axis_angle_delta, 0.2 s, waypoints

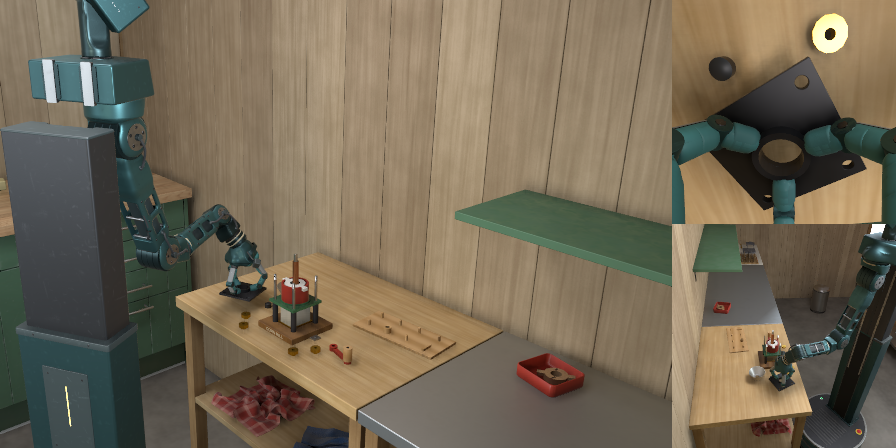R 486 -106 895, 0 0 -100, -40 92 0, 38, tips 0 -29 137, 22 13 136, -24 14 136. Base. Camera -1236 -938 1766, 90 28 -33, 31 -95 2

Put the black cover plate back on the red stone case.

position: -1.1 -5.2 8.7; rotation: -0.02 0.00 -1.00 6.7; gripper: 2.3; thumb: 0.0 0.8 -0.4; index: -1.1 -0.7 -0.7; middle: 1.3 -0.7 -0.7
base: 0.0 0.0 0.0
